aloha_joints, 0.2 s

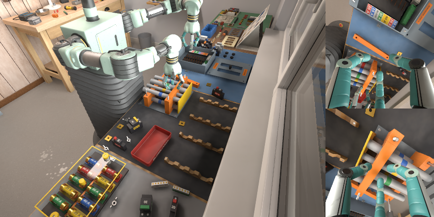R joints 97 8 -97 95 -116 99 55, 470 39 892, 4 1 -100, -100 -1 -4, 39, tips 0 -30 148, 21 15 146, -22 15 146. L joints 103 60 -86 108 -125 129 60, 444 335 992, 0 0 -100, 56 83 0, 51, tips 0 33 147, 29 -17 147, -29 -17 147. Torso joints 290. Base. Camera 812 -667 1492, -36 61 -70, 88 48 -4
[1.799, 1.054, -1.493, 1.893, -2.183, 2.247, 1.041, 0.36, 0.000, 0.033, 0.147, 0.029, -0.017, 0.147, -0.029, -0.017, 0.147, 1.700, 0.144, -1.691, 1.652, -2.029, 1.735, 0.959, 0.27, 0.000, -0.030, 0.148, 0.021, 0.015, 0.146, -0.022, 0.015, 0.146, 0.290, 0.000, 0.000, 0.000]

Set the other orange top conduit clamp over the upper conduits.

[1.771, 1.062, -1.527, 1.945, -2.149, 2.153, 0.749, 0.36, 0.000, 0.033, 0.147, 0.029, -0.017, 0.147, -0.029, -0.016, 0.147, 1.762, 0.331, -1.682, 1.797, -1.984, 1.765, 0.899, 0.35, 0.000, -0.034, 0.147, 0.028, 0.017, 0.146, -0.028, 0.017, 0.146, 0.290, 0.000, 0.000, 0.000]
